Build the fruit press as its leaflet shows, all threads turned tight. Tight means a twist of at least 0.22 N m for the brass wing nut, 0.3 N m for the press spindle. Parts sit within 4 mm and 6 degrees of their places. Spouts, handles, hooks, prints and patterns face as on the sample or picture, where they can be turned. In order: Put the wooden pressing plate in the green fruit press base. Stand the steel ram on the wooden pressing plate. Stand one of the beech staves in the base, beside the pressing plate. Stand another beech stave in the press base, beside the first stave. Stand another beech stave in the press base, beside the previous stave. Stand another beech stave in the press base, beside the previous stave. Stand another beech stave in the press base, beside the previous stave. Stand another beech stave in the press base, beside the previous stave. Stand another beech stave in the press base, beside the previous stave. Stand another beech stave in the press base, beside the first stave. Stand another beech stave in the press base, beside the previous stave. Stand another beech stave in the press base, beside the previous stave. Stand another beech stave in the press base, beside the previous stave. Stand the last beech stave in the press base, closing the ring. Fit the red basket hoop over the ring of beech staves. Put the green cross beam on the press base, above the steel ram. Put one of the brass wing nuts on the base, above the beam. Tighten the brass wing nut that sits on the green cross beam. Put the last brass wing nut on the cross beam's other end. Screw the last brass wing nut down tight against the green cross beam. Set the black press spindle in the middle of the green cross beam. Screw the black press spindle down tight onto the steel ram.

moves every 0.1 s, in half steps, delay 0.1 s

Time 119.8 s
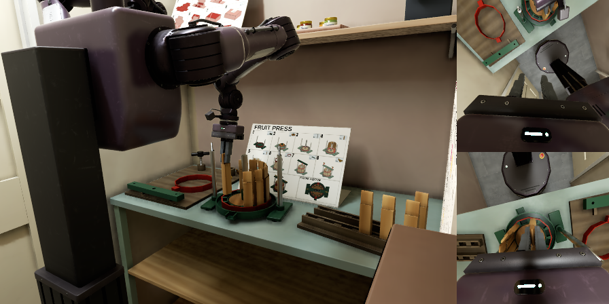C514 R494576526485598485429500571008e532481472 L446507516500600500531500405034e370434517

R512512591510532489500
R518514580514528485500
R518520557512518486500
R515526533508506490500
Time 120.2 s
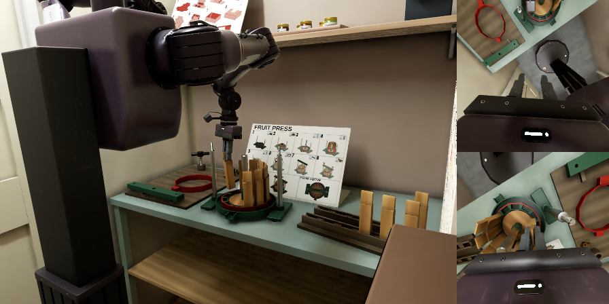C514 R496580544492600495445500584008e521485479 L446507516500600500531500405034e370434517

R510518513504500495500
hold
hold
hold
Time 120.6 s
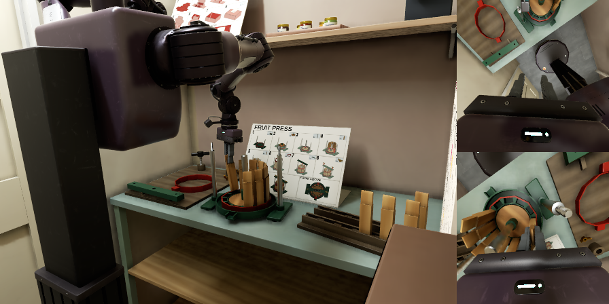C514 R498582546494600496445500584008e519487480 L446507516500600500531500405034e370434517

hold
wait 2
R503500493
hold
hold
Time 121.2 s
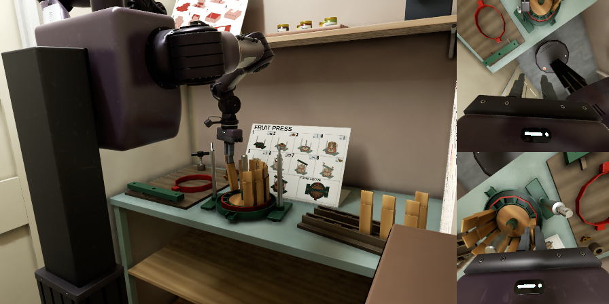C514 R498583546494600496445500584008e520487480 L446507516500600500531500405034e370434517

hold
hold
R498508497500502500500
R498516497
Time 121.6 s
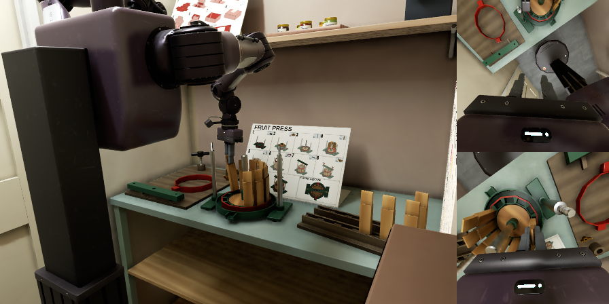C514 R498583546494600496446500584008e519487480 L446507516500600500531500405034e370434517

R493512497
R490504499
R498502501495500508500
R509506504490500515500
